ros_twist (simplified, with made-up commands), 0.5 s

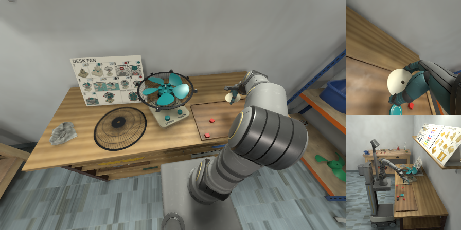R 421 -244 158, 0 0 -100, 87 -50 0, 66, tips 13 3 105, 20 84 106, 5 77 105. Base. Head -9 53. Camera 13 147 607, 60 -9 -79, -15 -99 0

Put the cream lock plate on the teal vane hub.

twist: {linear: {x: 0.061, y: 0.214, z: 0.091}, angular: {x: 0.00, y: 0.00, z: 0.00}}
gripper: {position: 0.051}
thumb: {thumb_x: 0.000, thumb_y: 0.000, thumb_z: 0.000}
index: {index_x: 0.000, index_y: 0.000, index_z: 0.000}
middle: {middle_x: 0.000, middle_y: 0.000, middle_z: 0.000}
cmd_vel: {linear: {x: 0.000, y: 0.000}, angular: {z: 0.000}}
head: {pan: 0.00, tilt: 0.00}
